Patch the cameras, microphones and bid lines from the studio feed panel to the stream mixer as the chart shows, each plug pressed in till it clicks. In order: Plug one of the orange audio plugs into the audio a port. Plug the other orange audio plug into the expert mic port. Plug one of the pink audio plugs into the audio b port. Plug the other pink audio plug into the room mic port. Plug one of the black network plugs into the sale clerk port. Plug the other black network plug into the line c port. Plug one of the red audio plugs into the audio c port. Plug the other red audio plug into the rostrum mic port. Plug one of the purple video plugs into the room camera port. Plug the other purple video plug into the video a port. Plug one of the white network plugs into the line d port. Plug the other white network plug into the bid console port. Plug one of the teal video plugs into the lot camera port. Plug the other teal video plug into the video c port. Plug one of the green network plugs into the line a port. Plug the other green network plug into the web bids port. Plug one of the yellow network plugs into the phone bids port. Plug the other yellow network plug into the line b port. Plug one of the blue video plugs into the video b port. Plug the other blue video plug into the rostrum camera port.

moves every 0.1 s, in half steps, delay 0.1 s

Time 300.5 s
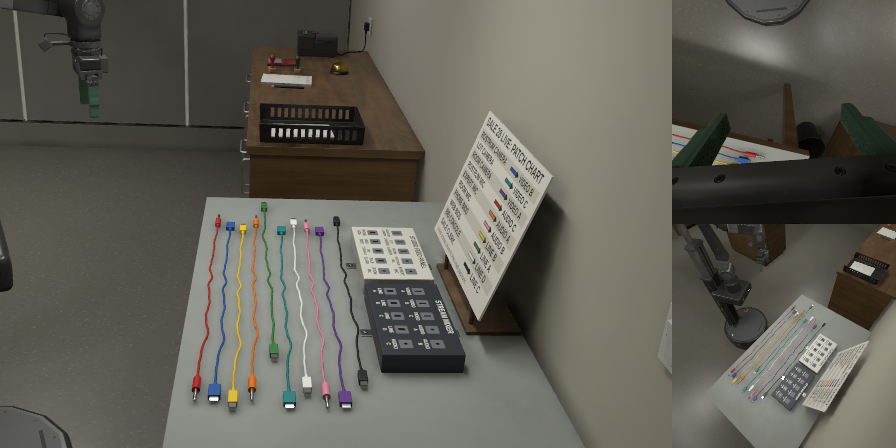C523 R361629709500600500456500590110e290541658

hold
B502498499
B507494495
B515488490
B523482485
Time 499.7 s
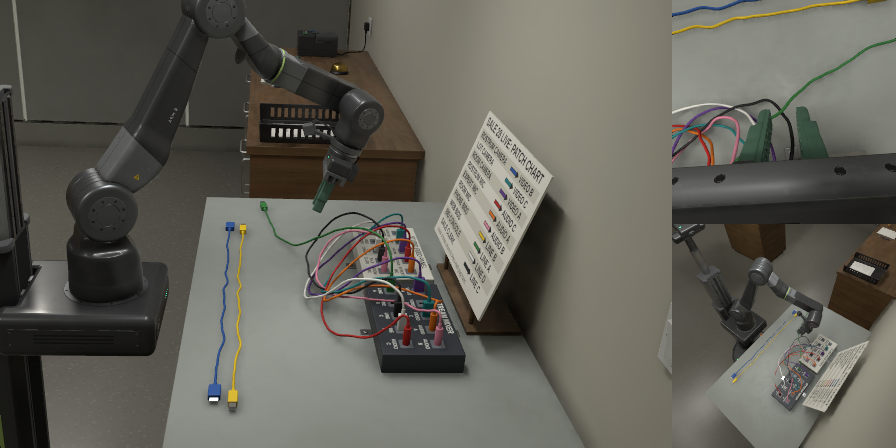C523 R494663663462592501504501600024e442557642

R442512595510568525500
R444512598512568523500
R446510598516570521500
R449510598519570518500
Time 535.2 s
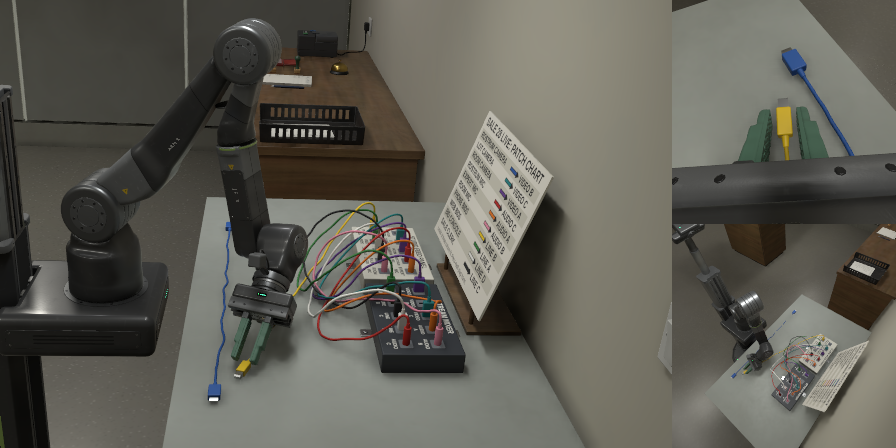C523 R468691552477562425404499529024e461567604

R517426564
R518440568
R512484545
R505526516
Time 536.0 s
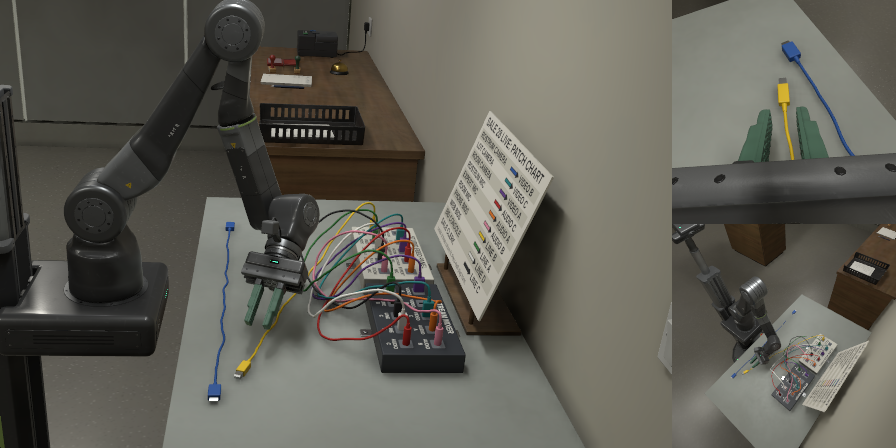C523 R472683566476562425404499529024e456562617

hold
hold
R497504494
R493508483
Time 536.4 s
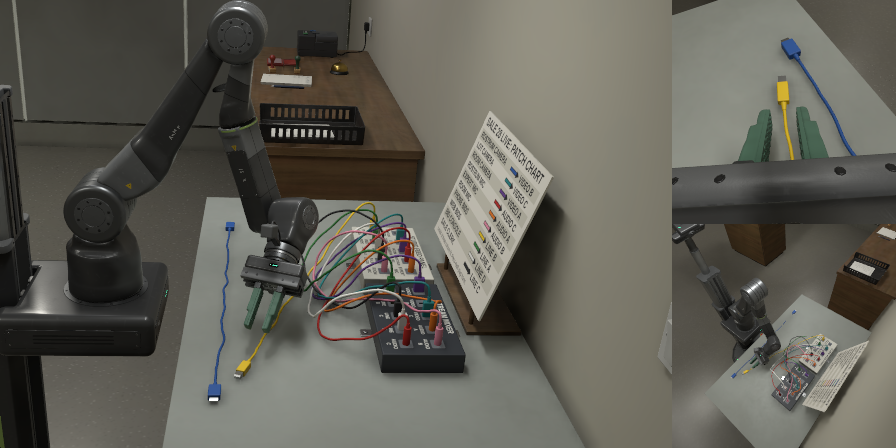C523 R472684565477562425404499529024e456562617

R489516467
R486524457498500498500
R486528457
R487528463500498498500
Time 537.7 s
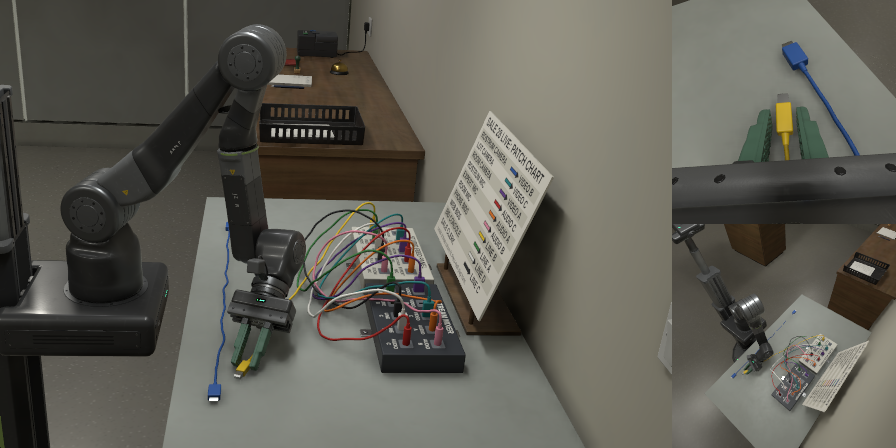C523 R468695552478562425404501529024e465570603

hold
R500498500
hold
R498498500
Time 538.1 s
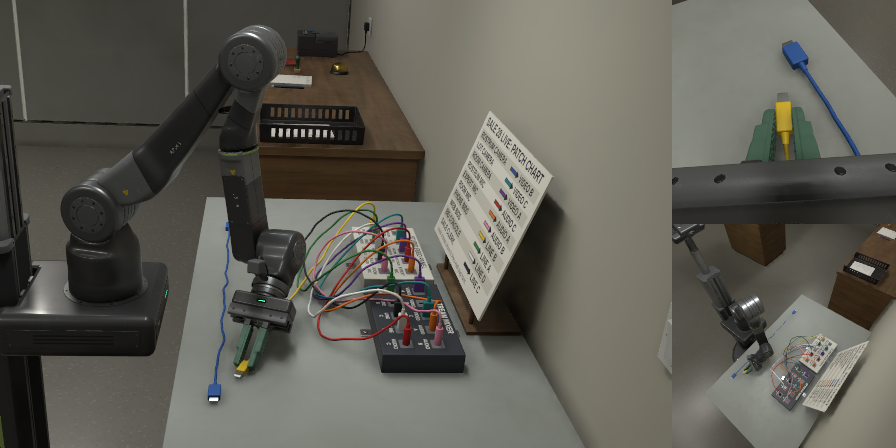C523 R468695552478562425404500529015e465570603

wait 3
R498484502
R502468504
R515454513508498497500
R534446525521494494500
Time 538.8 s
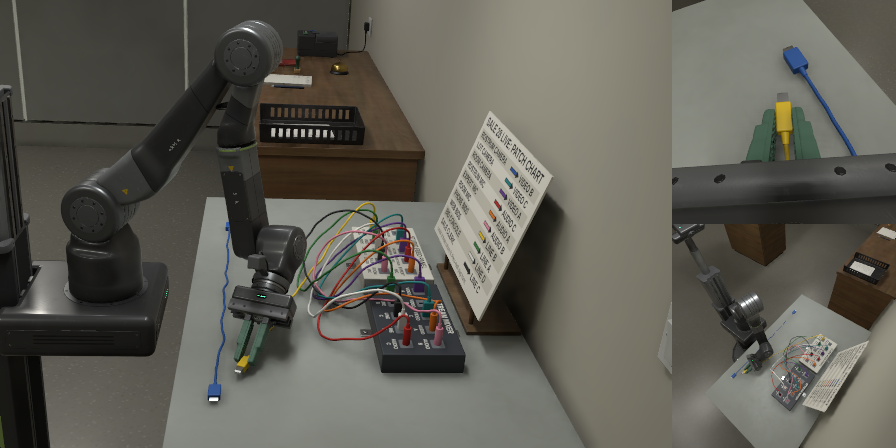C523 R468692552478562425404500529015e462568604

R563450543539490491500
R589456564553486488500
R604460573561484487500
R606458577563484487500
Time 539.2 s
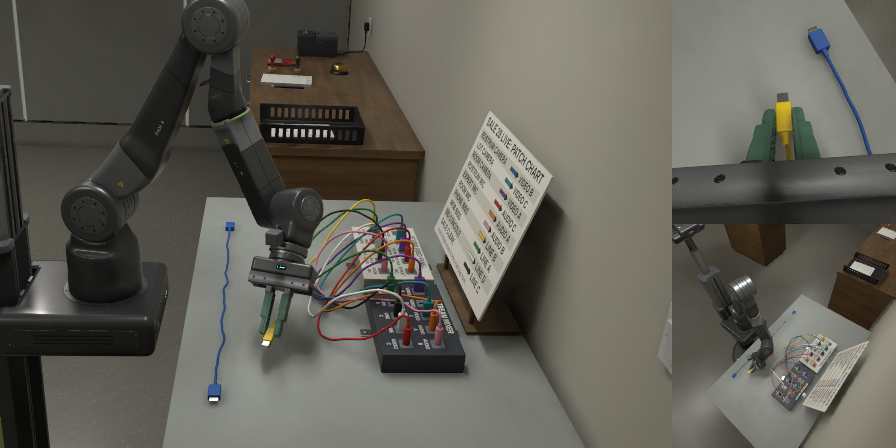C523 R481682561487581442402500522015e446556609

R606458579565484489500
R604456579565484491500
R604454579567484494500
R602450581566482498500
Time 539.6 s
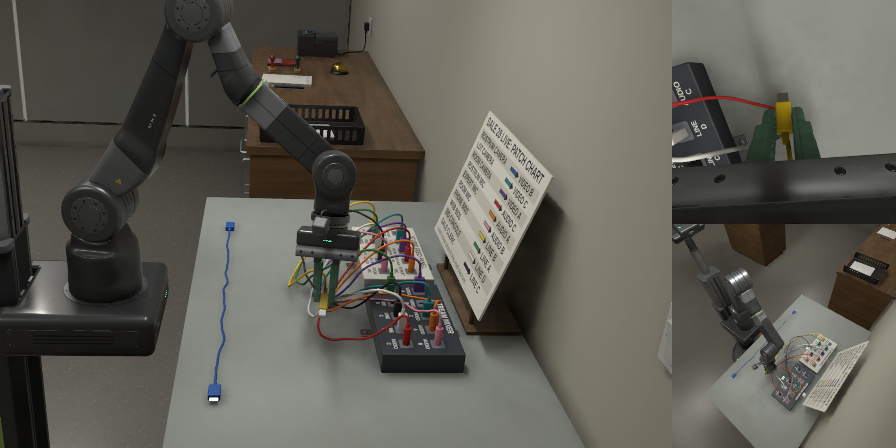C523 R504672578499599485401500510015e441553610

R600450581566482500500
R594454576566484500500
R579472563558488501500
R560494547550490502500
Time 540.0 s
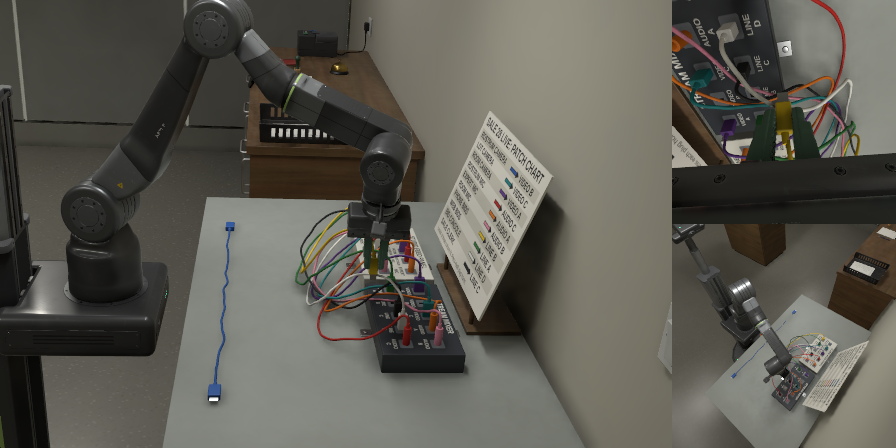C523 R527662595500595532400500497015e451559605

R536526529538494503500
R517554511526496504500
R502568504516500503500
R498568500510502501500
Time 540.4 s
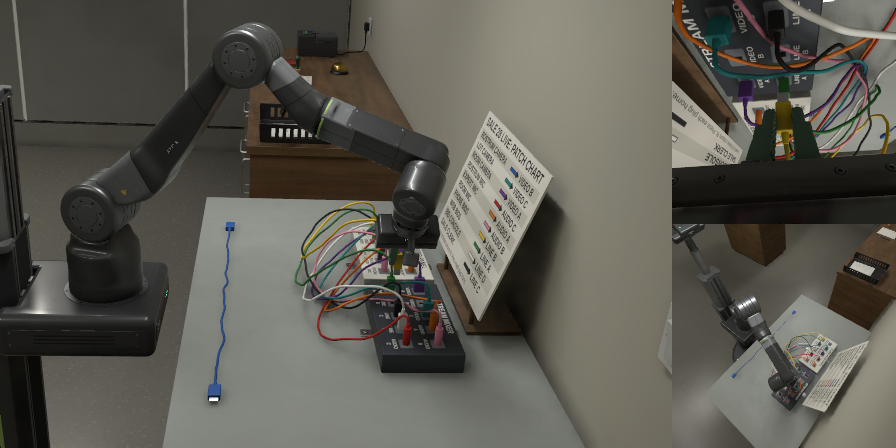C523 R536666602496582557400501491015e464570599

R496550500506500501500
R496532500
R496514500
hold
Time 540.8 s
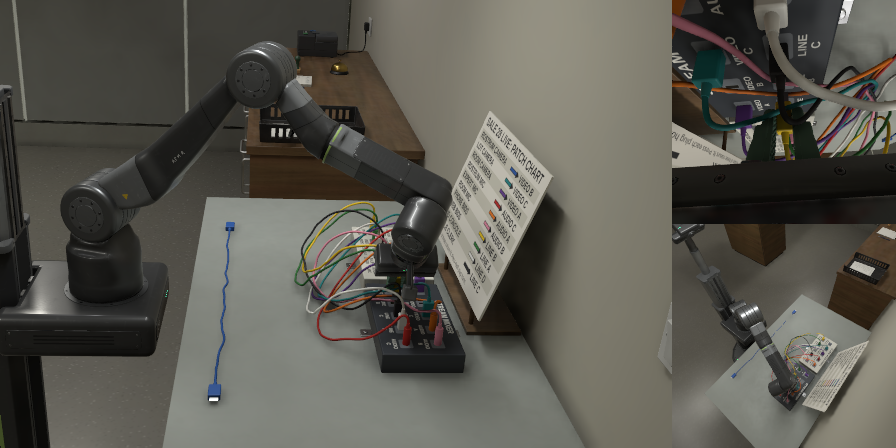C523 R537677602495578562400501491015e469576596

R498500502
hold
hold
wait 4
R496504502
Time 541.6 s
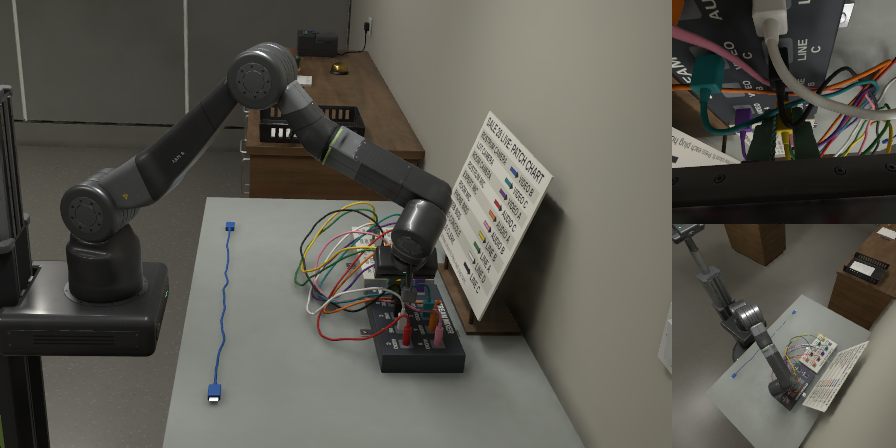C523 R536678602495579562400500492015e469576596

R496508504
R498514504500500502500
R498516502
R498516502
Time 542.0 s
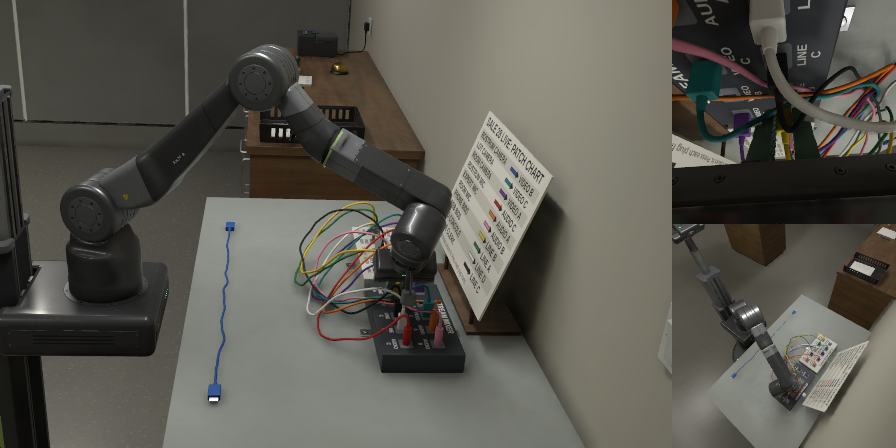C523 R536680602495579562400500492015e470577596

R496516504
hold
hold
R498512502
R498518502
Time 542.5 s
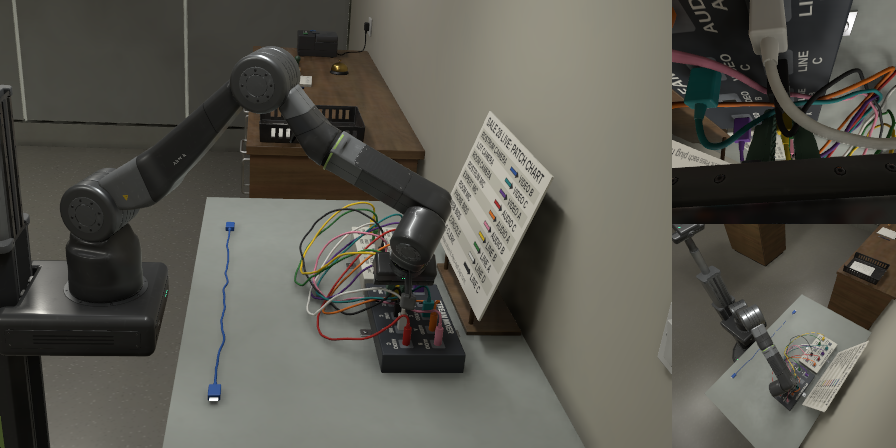C523 R536681602495579561400500492015e471578596

R498520502
R496520504
R498522504
R498522504
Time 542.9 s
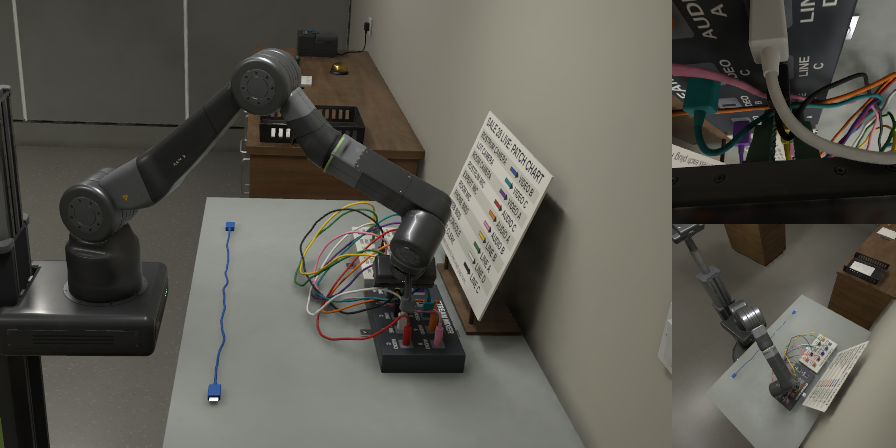C523 R536682602495578562400500492015e472579596

hold
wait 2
R498510504
R498504502500500500512
hold
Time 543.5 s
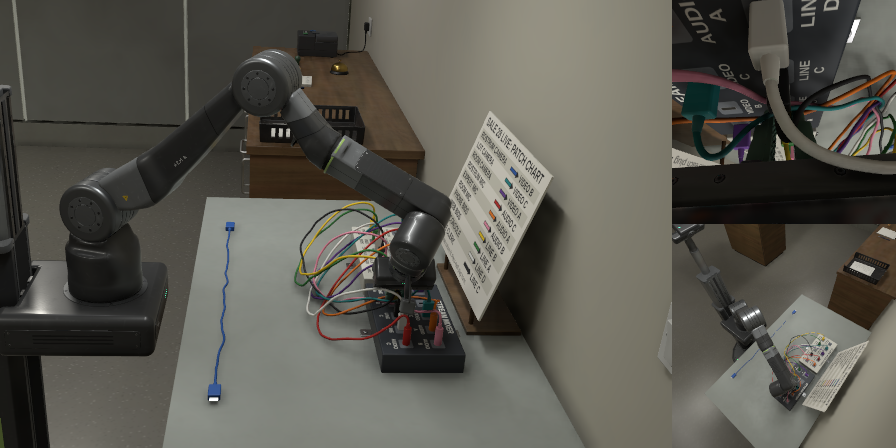C523 R536683602495579562400500492015e472579596

hold
hold
hold
hold
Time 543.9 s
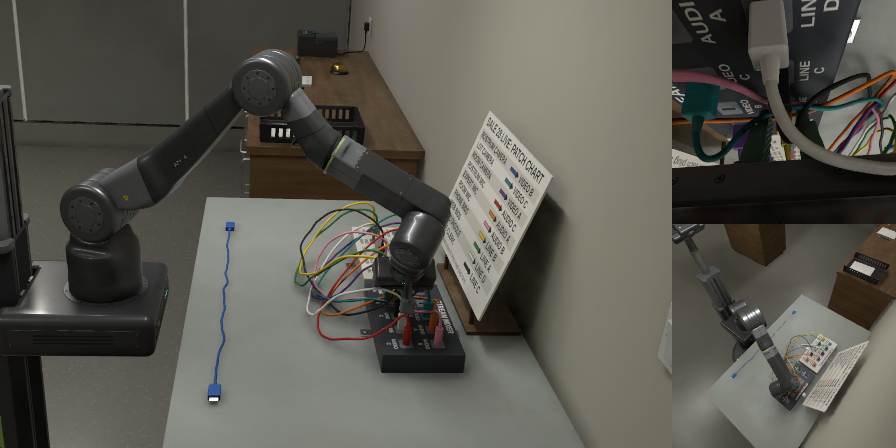C523 R536684602495579561400500492027e472579596

hold
hold
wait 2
R499486492
R500470480498500500500
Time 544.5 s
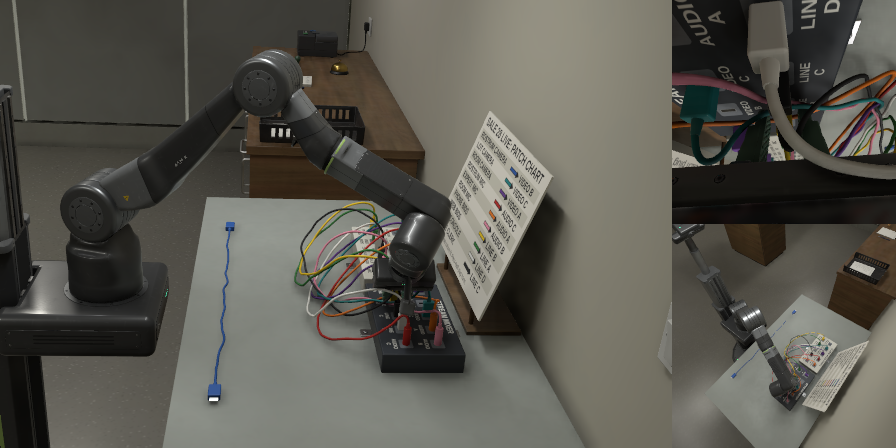C523 R536684602495579562400500492027e472579596

R501442468486500499500
R501418462472500498500
R499398460456500496500
R491398459448500496503
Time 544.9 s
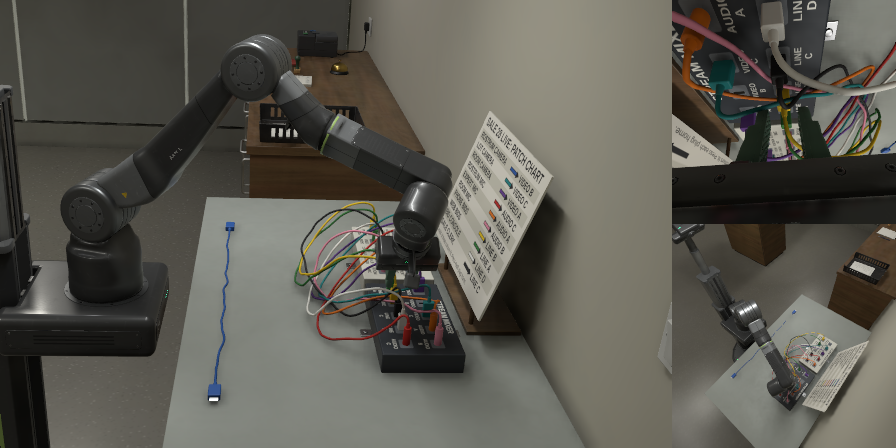C523 R537670595496587550400500492027e467573597

R474416458446500495500
R452446454446500495500
R424480451448500496500
R402506447450500496500
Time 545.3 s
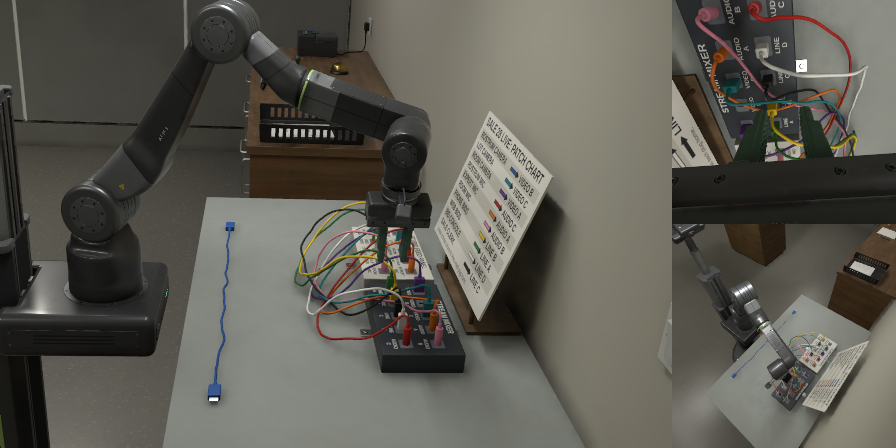C523 R530655585499599513400500492030e452560606

R388522444452500496500
R384528446452498498500
R382530446452498498500
R382528446454500496500
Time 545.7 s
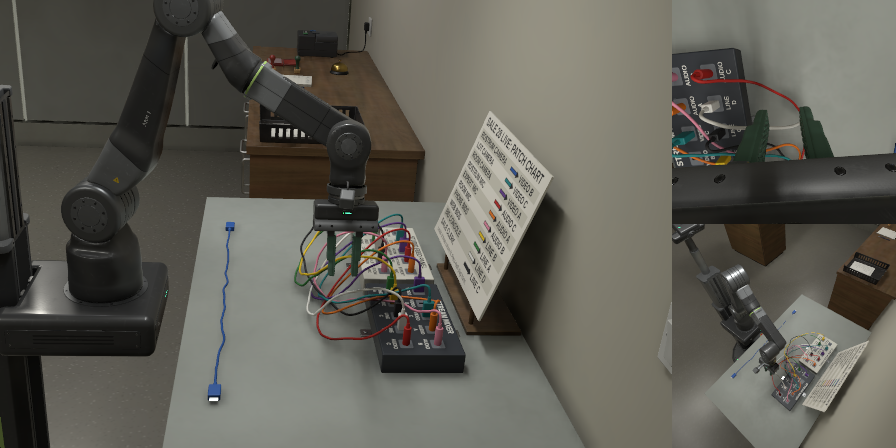C523 R506660573501598478400500492030e436550610

R380528444454500496500
R382526446452500496500
R388526448454500496500
R392524451458500496500
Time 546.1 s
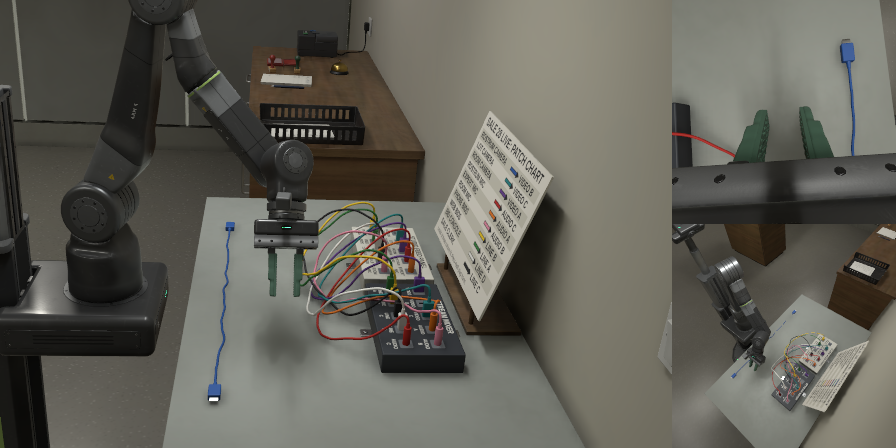C523 R481666561504584446400500492030e425546611

R398526453460500499500
R403528456462500499500
R429542464470498497500
R460560473482498496500
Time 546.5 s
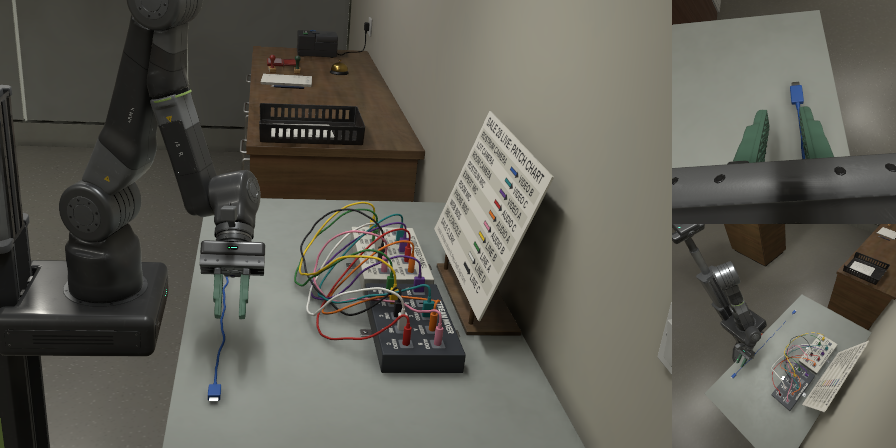C523 R460672551505566425400499493030e427547605

R485560483
R497546490
R498524496
R500508500
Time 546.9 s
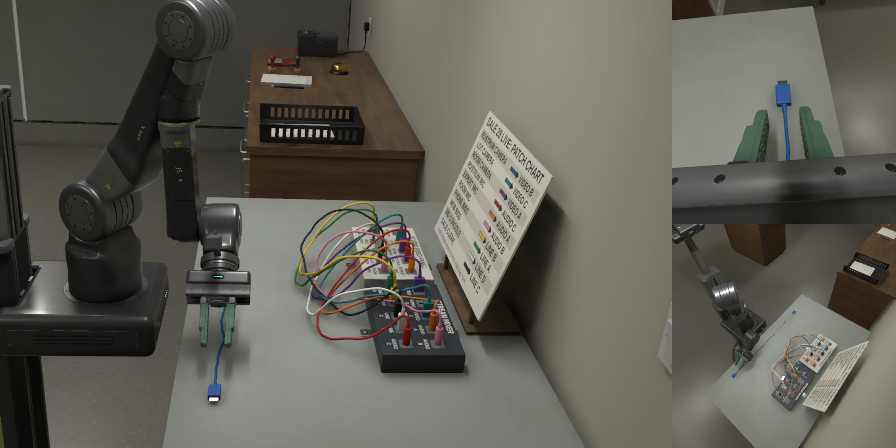C523 R456683548506562422400499492030e442556591

hold
hold
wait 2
R499504492
R500510482
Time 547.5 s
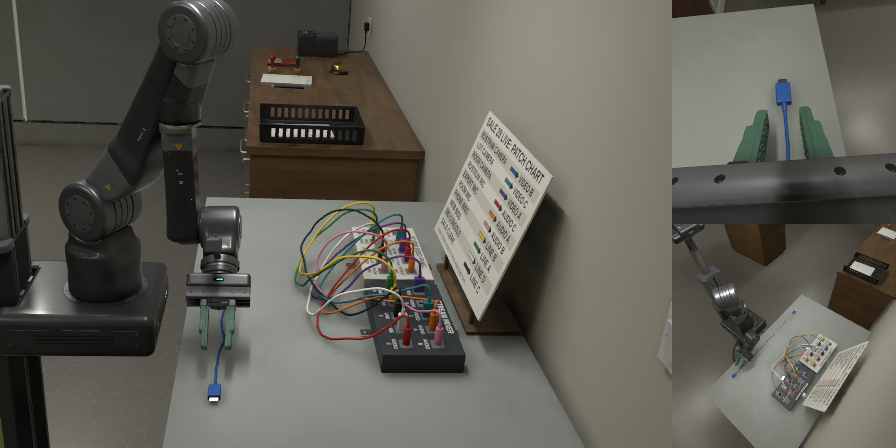C523 R456684548506562422400500492030e443557590

R503518468498498500500
R504524458
R504528454
R503528460
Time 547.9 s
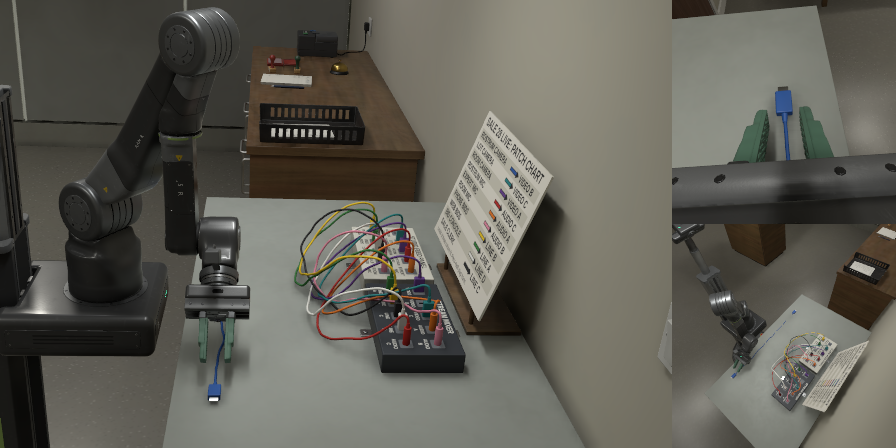C523 R457687541507561421400499491030e445561581

R502528472500498500500
R502524482
R501516490
R500510496
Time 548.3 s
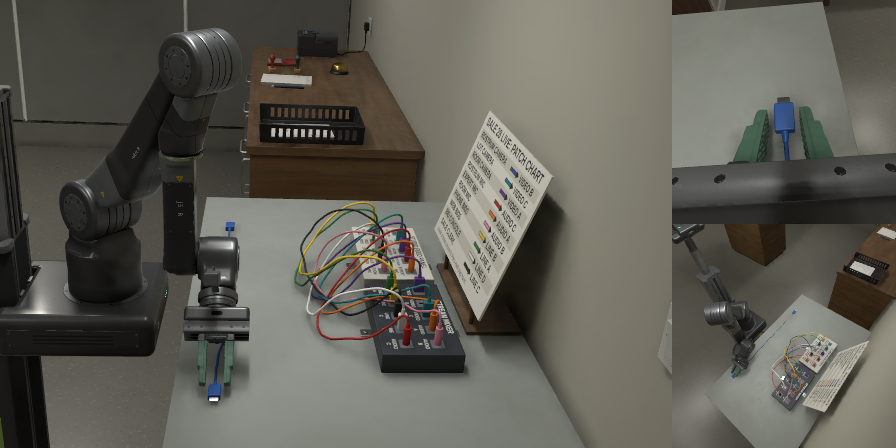C523 R458694534507561421400499490030e447567571

R498504500
hold
hold
R500498502500500498470
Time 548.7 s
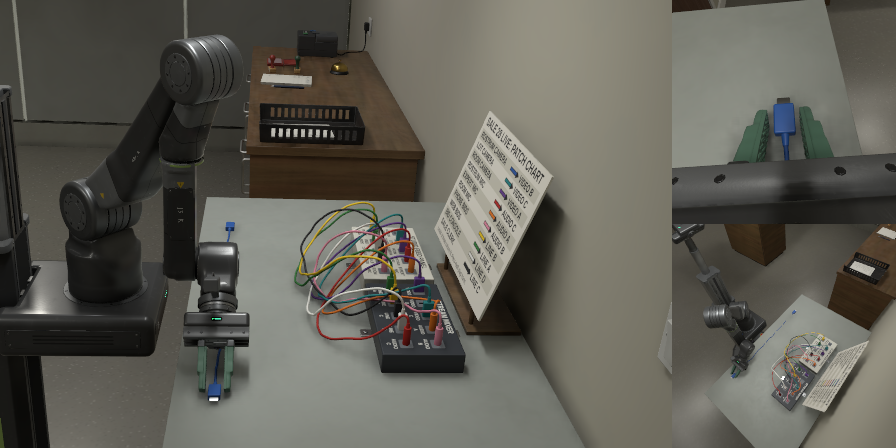C523 R458695533507561421400499490030e448569569

hold
R498500502500500500500
hold
hold
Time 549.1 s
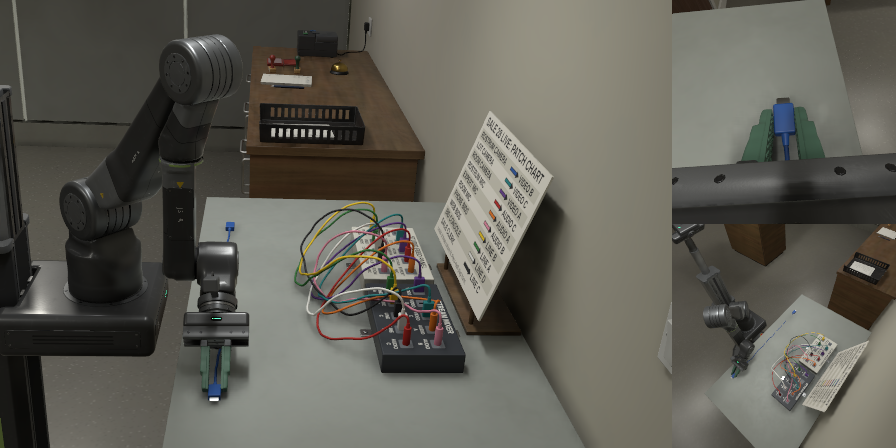C523 R458695533508561421400500490020e448569569

hold
R500486502
R502472502
R511456511506500501500
R524448522512500501500
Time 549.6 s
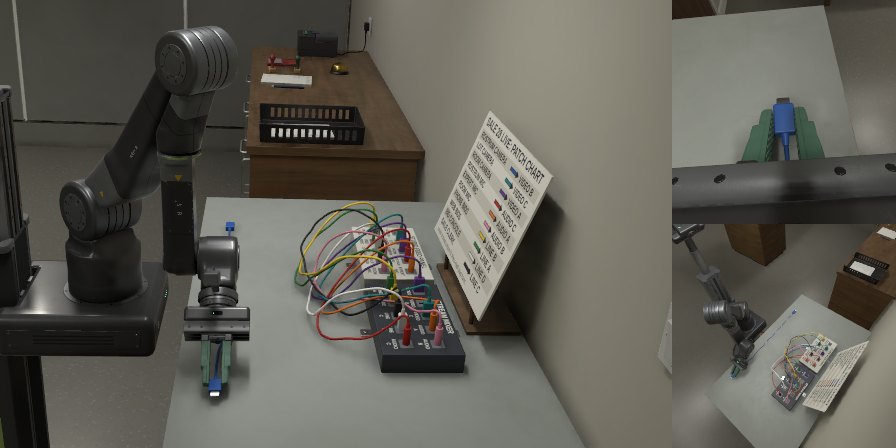C523 R458691533507562422400500490020e445566572

R545454536520500502500
R562466547528502504500
R572470554532502505500
R570472554532500503500
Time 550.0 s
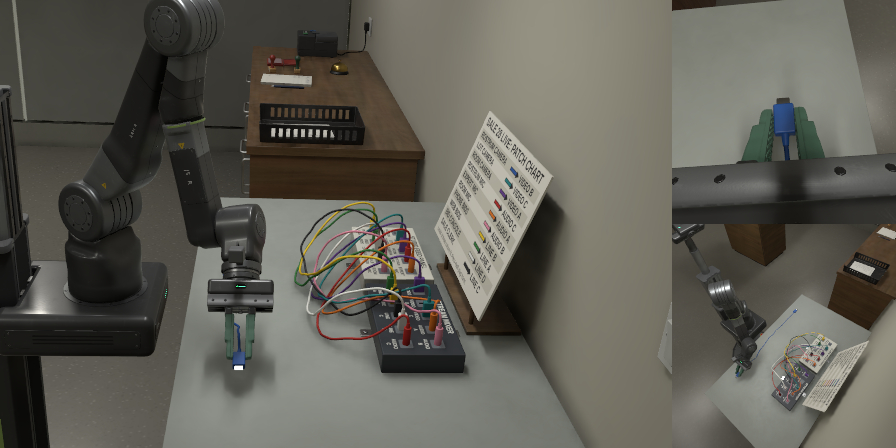C523 R469682541505574433400499491020e438555589

R564476552530500501500
R564476552530500503500
R567474556532502505500
R571472560534502505500
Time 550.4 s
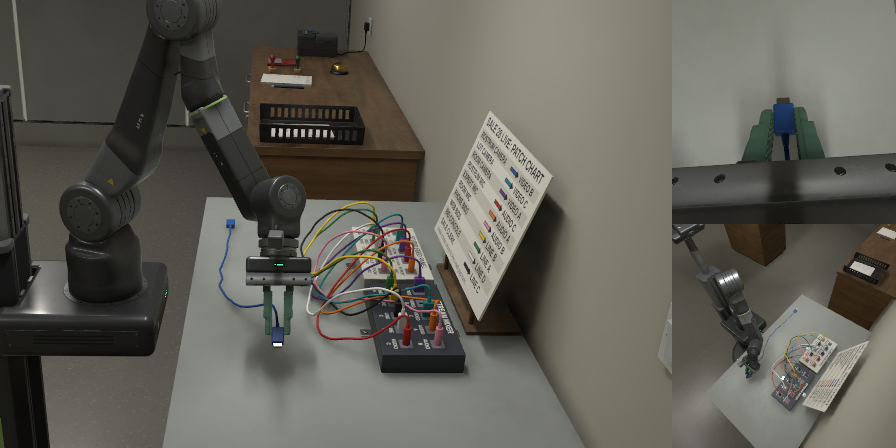C523 R484677552505587452400500491020e436551603

R579470567538500503500
R588466574544500504500
R592464576546500506500
R594464576546500506500
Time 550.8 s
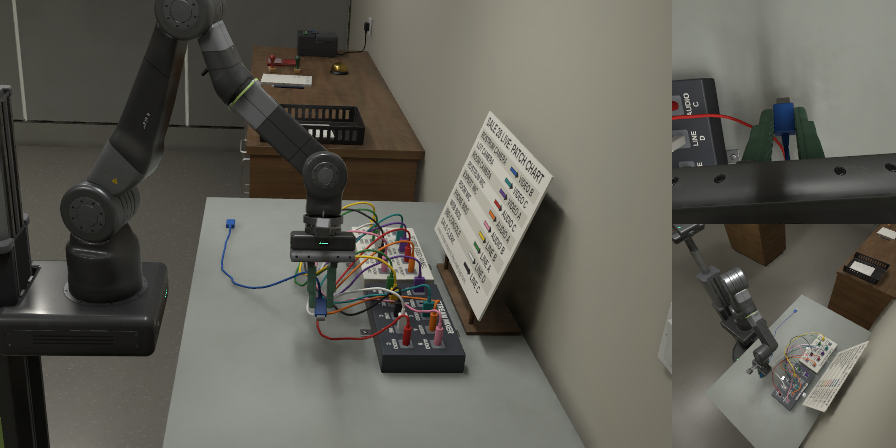C523 R503670567502598479400500491020e437551607

R594468576546500504500
R594470574546502504500
R596474574546502504500
R596478572546502504500
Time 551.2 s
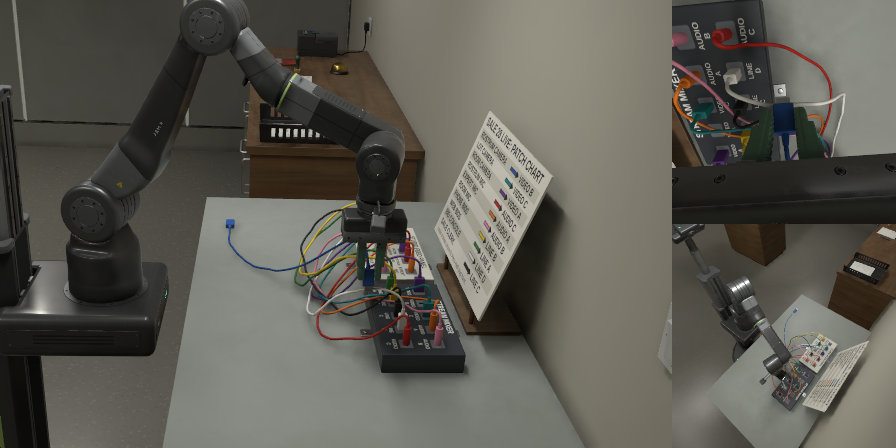C523 R524663584499599512400500491020e448557606

R594484570546502504500
R589492566546502504500
R572508554540502503500
R553526539534502503500
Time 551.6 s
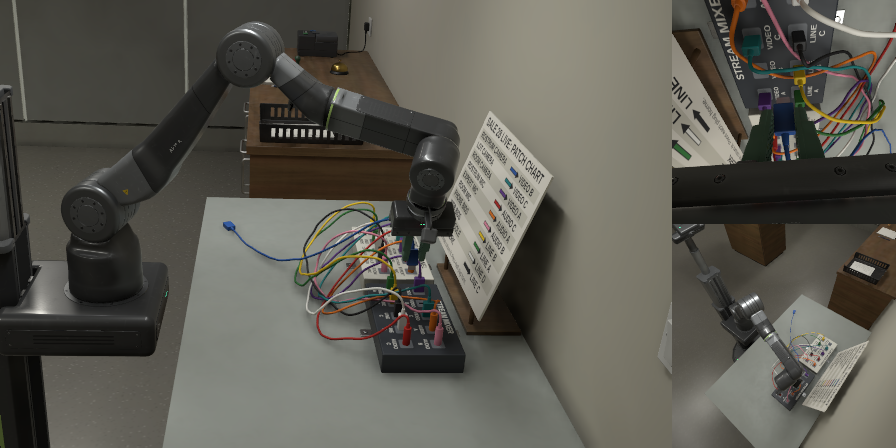C523 R545660599496590543400500491020e464569603

R528546520526502502500
R512562505518502504500
R500568498512502503500
R498562496508502501500
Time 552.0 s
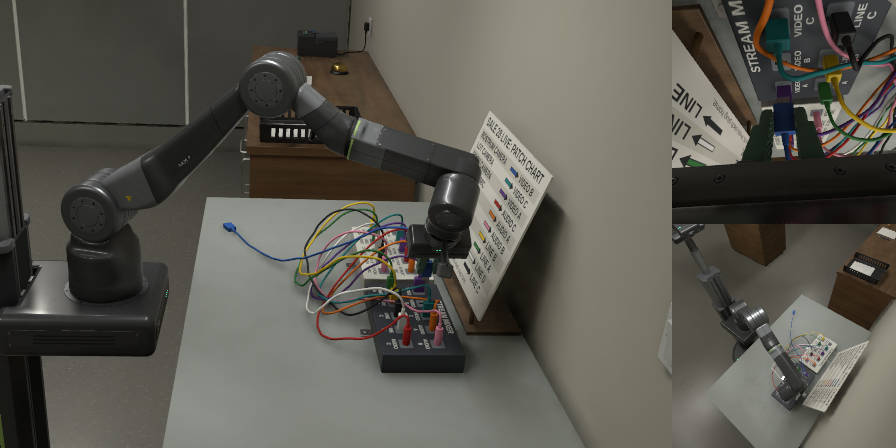C523 R551670603495581558400500491020e474580600

R496546498
R496528500502500500500
R496514502
hold
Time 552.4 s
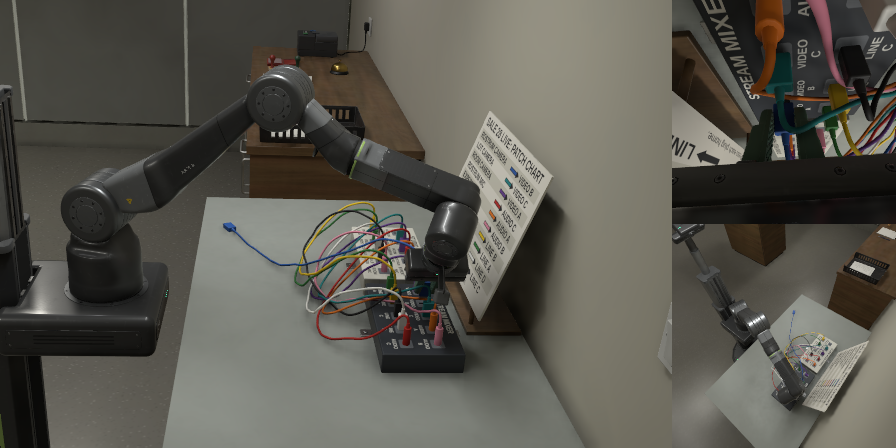C523 R551679603495579561400500491020e477586597

hold
hold
R500502502
R500508502
R500514504
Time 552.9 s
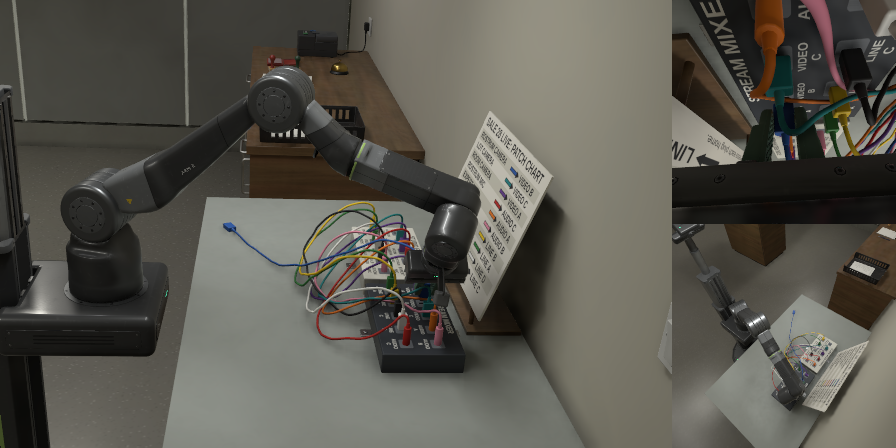C523 R551680603495579561400500491020e478586597

R498516502
R498518502
R498520502
R498520502500500502500
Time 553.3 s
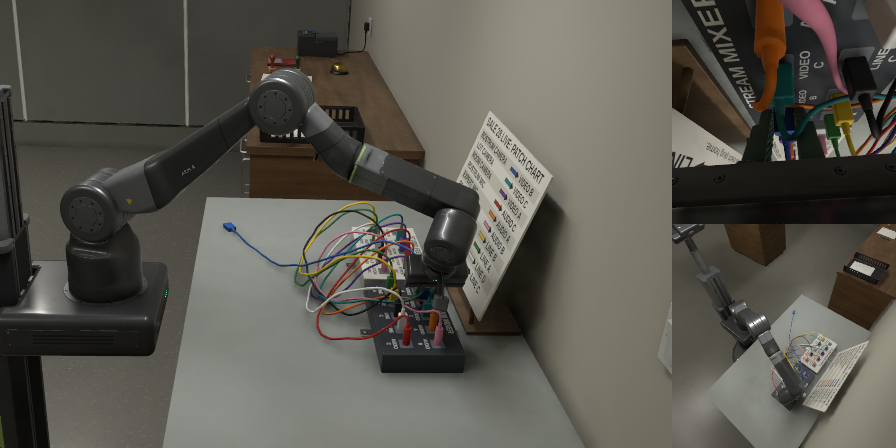C523 R551682603495579561400500491020e479587597

R498520504
hold
R498512504
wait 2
R498506502
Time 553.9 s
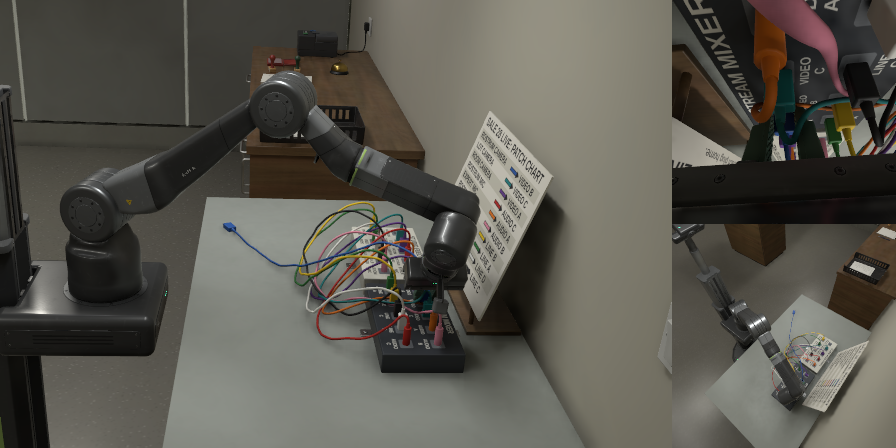C523 R551684603495579561400500492020e479588597

R498502502500500500512
hold
R498500502
hold
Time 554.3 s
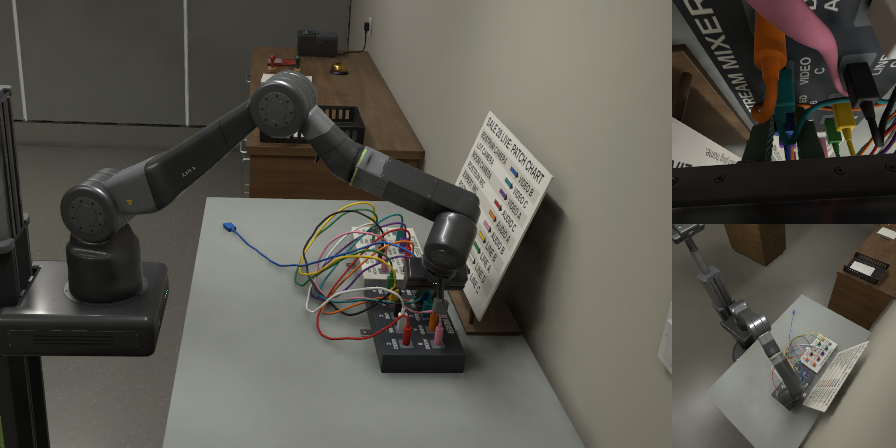C523 R551684603495579561400500492020e479588597

hold
hold
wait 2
R499486492
R500470480498500500500
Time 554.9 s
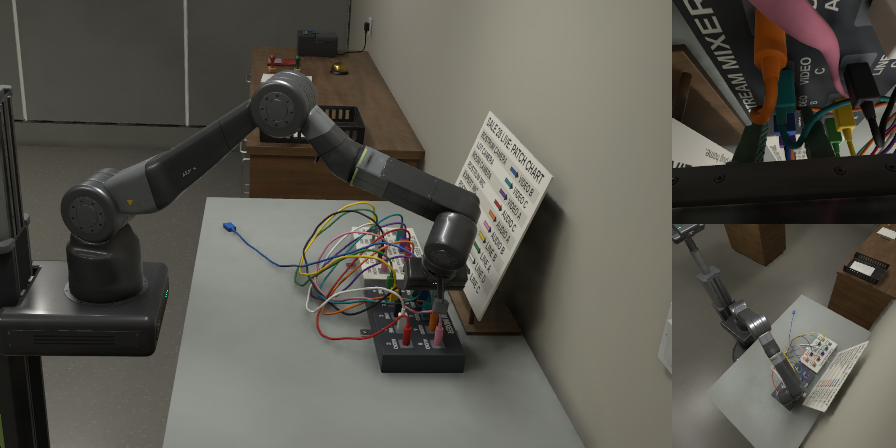C523 R551684603495579561400500492032e479588597

R501442468486500499500
R501418462472500498500
R499398466458502496500
R494398473450506498497
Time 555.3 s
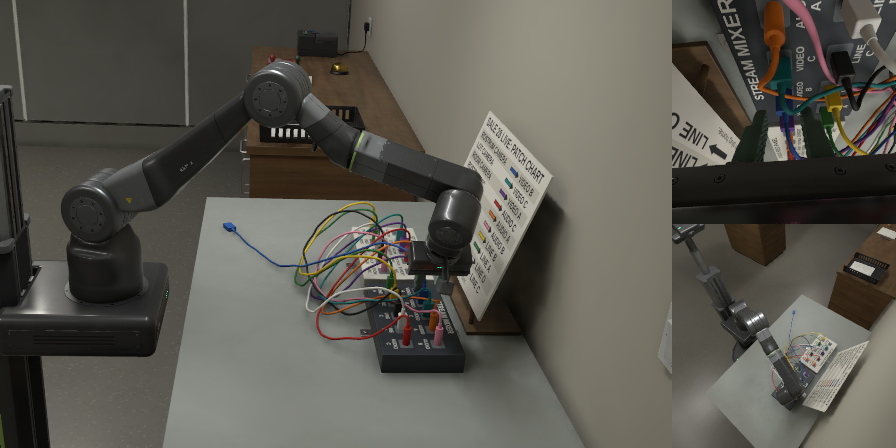C523 R551672597495585552400500492032e475582598

R481414492450516498500
R465442513454528500500
R444474541460544503500
R426498562465558505500
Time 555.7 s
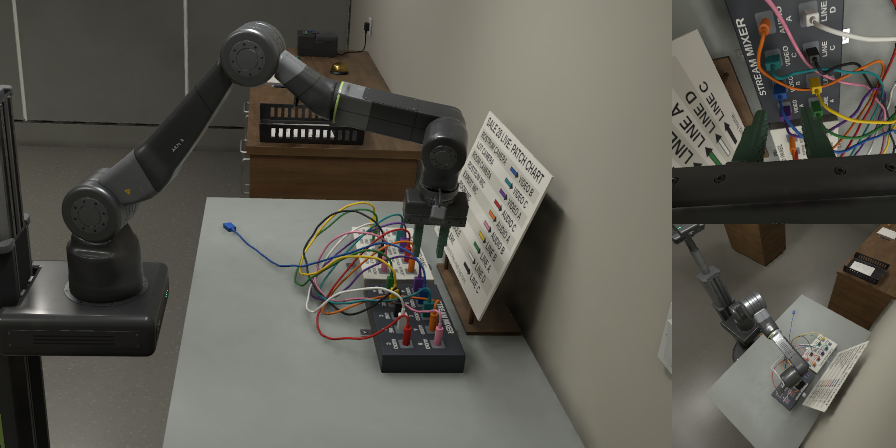C523 R548655594500598520400499504032e462567608

R415512573471564510500
R411516579473566512500
R409520581475568514500
R407518580477568516500
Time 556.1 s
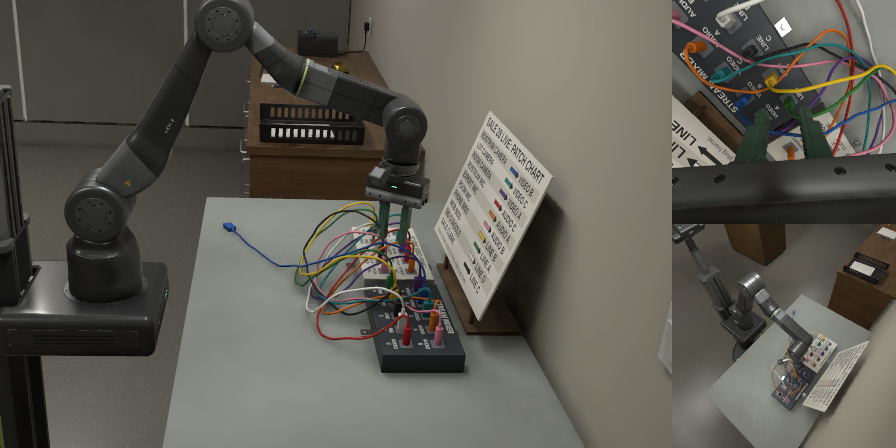C523 R531656609498600497412499548029e449557621

R407518580480568520500
R405518582484568523500
R404518586488570525500
R404516588490570527500
